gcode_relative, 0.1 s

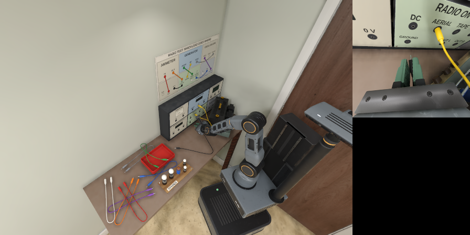R 226 -449 69, 13 -85 -52, -83 -38 41, 11. Base. Camera 689 394 1039, -24 -69 -68, -95 31 1

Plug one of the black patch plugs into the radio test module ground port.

G91 G1 X3.1 Y-8.2 Z-0.6 A0.0 B0.0 C0.0 S0.0
